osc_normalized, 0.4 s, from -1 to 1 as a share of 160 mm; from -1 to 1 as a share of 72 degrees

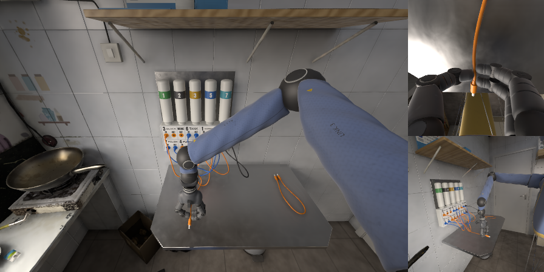R 569 130 51, -9 -1 -100, 10 -100 0, 2, tips 0 -15 159, 15 8 160, -15 11 160. Base. Head 7 31. Camera 147 10 773, 85 11 -52, 13 -99 0

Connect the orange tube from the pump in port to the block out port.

[0.007, 0.000, 0.105, 0.000, 0.000, 0.000, 1.00, 0.000, 0.000, 0.000, 0.000, 0.000, 0.000, 0.000, 0.000, 0.000, 0.000, 0.000, 0.000, 0.000, 0.000]
